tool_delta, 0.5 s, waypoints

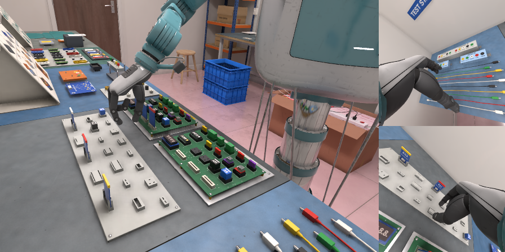R -144 284 562, -2 100 -1, -86 -2 -51, 13, tips 15 27 124, 15 66 125, 7 43 74. L 304 49 205, 0 100 0, 40 0 92, 96, tips 15 12 123, 21 -106 124, 4 -106 125. Base. Camera 356, 3 47 88, 100 -5 0

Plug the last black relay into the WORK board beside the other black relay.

R407556519499500501499t500500500i500500500m500500500 L500500500 B500500500
